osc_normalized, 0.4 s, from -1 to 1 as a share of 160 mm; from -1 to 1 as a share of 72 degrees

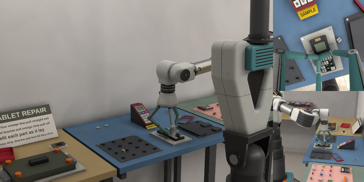R 456 -81 -4, 1 0 -100, -81 -59 -1, 0, tips 0 -5 166, 5 4 167, -6 4 167. Base. Camera -651 942 608, 76 -59 -26, -62 -79 -1

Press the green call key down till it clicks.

[-0.003, -0.001, -0.036, 0.000, 0.000, 0.000, 0.86, 0.000, 0.099, -0.089, -0.123, -0.070, -0.108, 0.124, -0.069, -0.108, 0.000, 0.000, 0.000]
